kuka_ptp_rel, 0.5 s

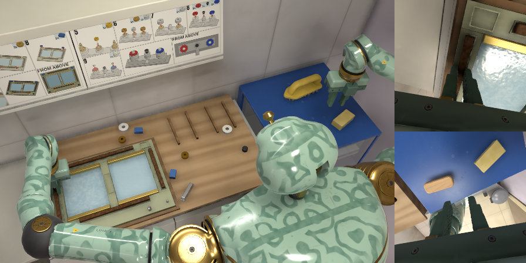R joints 131 76 -101 118 -121 130 11, 400 -366 1060, 0 0 -100, -25 -97 0, 28. L joints 115 70 -118 78 -118 96 -21, 492 549 897, -5 13 -99, 0 -99 -13, 11. Torso joints 267. Base. Camera -158 325 1938, 55 -21 -81, -35 -94 1

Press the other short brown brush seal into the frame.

R: PTP_REL {A1 -0.01, A2 -0.06, A3 0.00, A4 -0.05, A5 0.01, A6 0.00, A7 0.01}
L: PTP_REL {A1 -2.30, A2 1.44, A3 2.60, A4 -2.85, A5 6.59, A6 -2.81, A7 -3.54}
L: GRIP(5.6)
